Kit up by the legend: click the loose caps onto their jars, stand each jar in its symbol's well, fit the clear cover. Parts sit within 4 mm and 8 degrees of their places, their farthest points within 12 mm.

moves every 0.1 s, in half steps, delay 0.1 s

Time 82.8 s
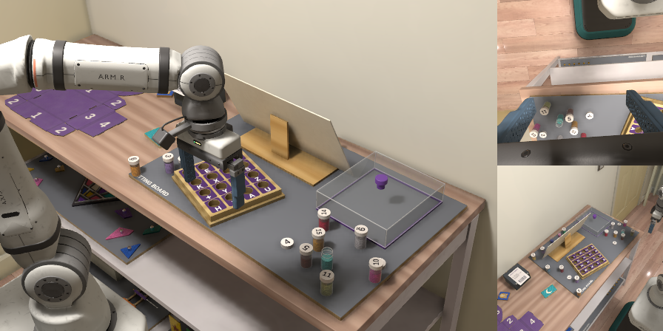C536 R475675473500600500427500568110e382611465

hold
B504500500
B514500499
B527500497
B537500496
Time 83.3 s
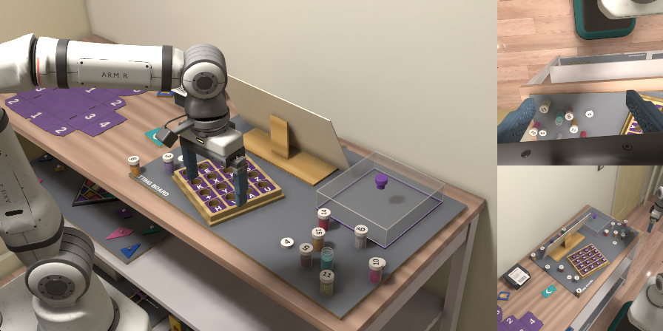C536 R479675477501600500427500568110e386611470

B541500494
B541499493
B536499492
B525499494
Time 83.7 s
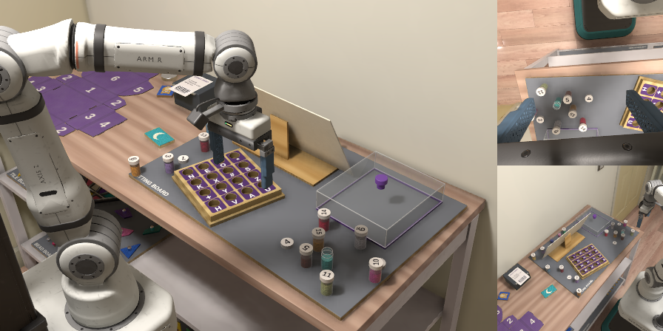C536 R492675490500600500427500569110e397611482

B512499496
hold
hold
hold
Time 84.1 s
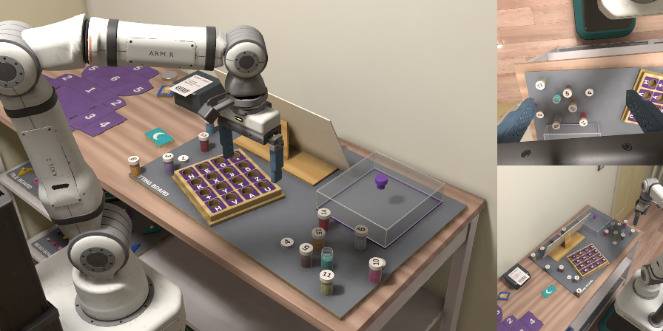C536 R492675491501600500428500569110e399611484

R507524511500502500460 B500500500
R514552523500502500460
R523578536500504500460
R528588542500506500460
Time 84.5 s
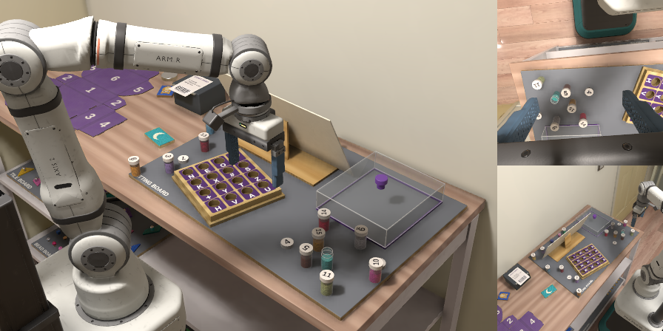C536 R495685495500600500429500570092e404610484

R528594542500508500460
R528596542500508500460
R528596542500508500461
R526596542500508500500
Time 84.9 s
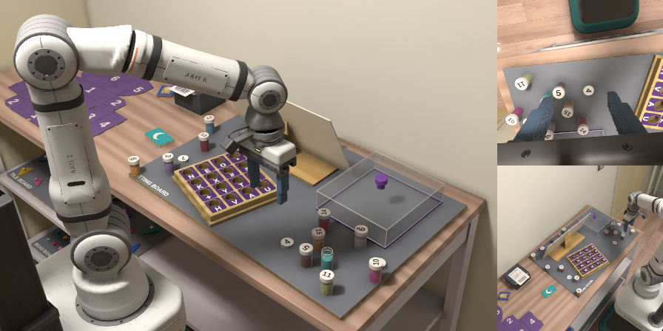C536 R501705504500600500433500574056e417609485

R526596540502508500500
R526598540502508500500
R526598538500508498500
R521596534500506498500
